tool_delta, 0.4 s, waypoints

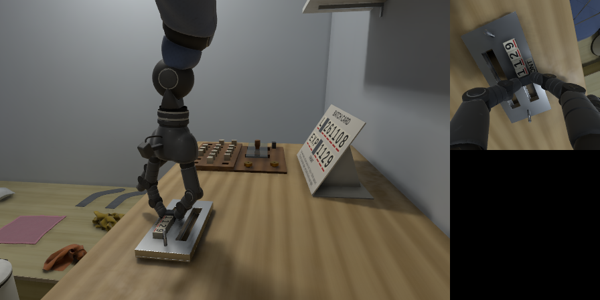R -112 279 545, -6 100 -1, -82 -5 57, 63, tips 0 -18 176, 15 17 178, -15 118 160. Base. Camera 1122, 0 27 96, 100 1 0

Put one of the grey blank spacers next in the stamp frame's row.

R500500501501499500512t500490500i500506500m500500500 B500500500
